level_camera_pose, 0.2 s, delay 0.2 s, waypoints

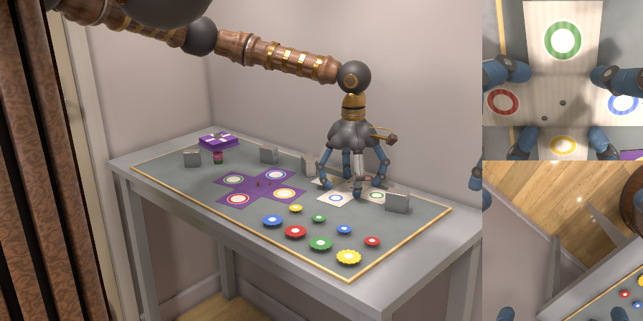R 423 356 620, 0 100 0, -65 0 76, 195, tips 0 -110 179, 109 0 179, 0 109 179, -109 0 179. L 255 570 1170, 0 100 1, 0 1 -100, 93, tips 0 55 179, 60 0 179, 0 -58 179, -59 0 179. Camera 598, -3 39 92, 100 7 0
R606589405500600500435500576195t500500500i500500500m500500500r500500500 L564643542500600501500501400093t500500500i500500500m500500500r500500500

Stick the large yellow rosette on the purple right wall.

R606589405500600500436500577195 L563641542500600500500500400078t500493498i487500498m500511498r511500498
